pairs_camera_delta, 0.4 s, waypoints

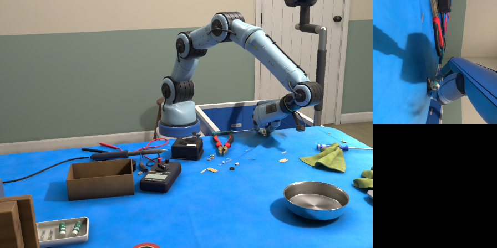R 289 24 1535, 9 45 89, -99 0 11, 3, tips 18 41 148, 19 71 150, 7 52 79, -11 49 70, -25 48 63. Camera 497, -3 -96 -29

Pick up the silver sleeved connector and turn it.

position x=-1 y=-21 z=-10 rotation rx=-1.0 ry=-4.1 rz=-2.0 grip=-3 thumb thumb_x=+1 thumb_y=+6 thumb_z=-2 index index_x=+1 index_y=-7 index_z=-2 middle middle_x=+0 middle_y=+1 middle_z=-3 ring ring_x=-1 ring_y=+2 ring_z=-3 little little_x=+0 little_y=+2 little_z=-2
